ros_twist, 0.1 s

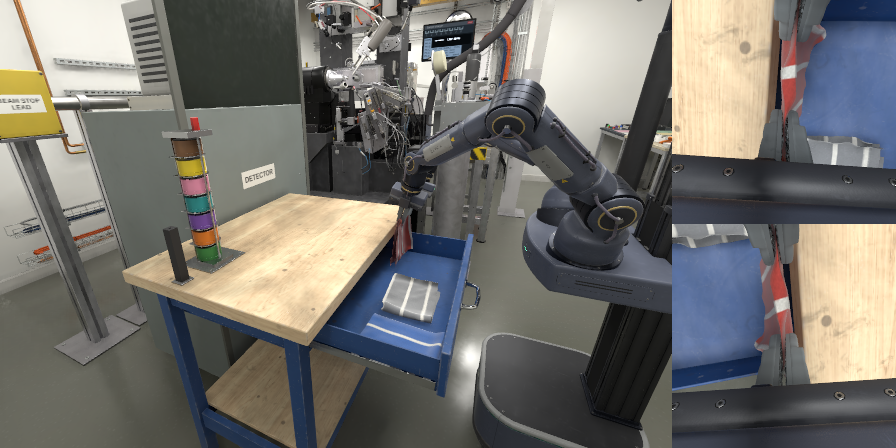R 561 26 864, 27 24 -93, 96 0 27, 3. L 563 114 864, 27 -24 -93, -96 0 -28, 4. Base. Camera 315 1096 1247, 42 -83 -37, -90 -44 -3

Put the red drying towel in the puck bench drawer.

right_twist: {linear: {x: -0.059, y: -0.008, z: -0.022}, angular: {x: 0.00, y: 0.00, z: 0.00}}
right_gripper: {position: 0.003}
left_twist: {linear: {x: -0.061, y: 0.005, z: -0.023}, angular: {x: 0.00, y: 0.00, z: 0.00}}
left_gripper: {position: 0.002}
cmd_vel: {linear: {x: 0.000, y: 0.000}, angular: {z: 0.00}}
